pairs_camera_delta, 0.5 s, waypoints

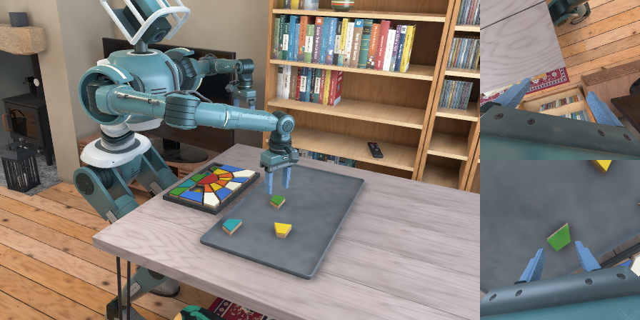R 115 83 1249, -2 92 40, -80 22 -56, 58. L 16 -186 1708, -2 92 39, -51 -35 79, 109. Base. Camera 621, 2 -92 -39

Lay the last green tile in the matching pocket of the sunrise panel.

R: position x=+5 y=+5 z=-2 rotation rx=-0.6 ry=+2.2 rz=+1.0 | L: position x=+0 y=+0 z=+0 rotation rx=+0.0 ry=+0.0 rz=+0.1 | base forward=+0 left=+0 turn_left=+0.0
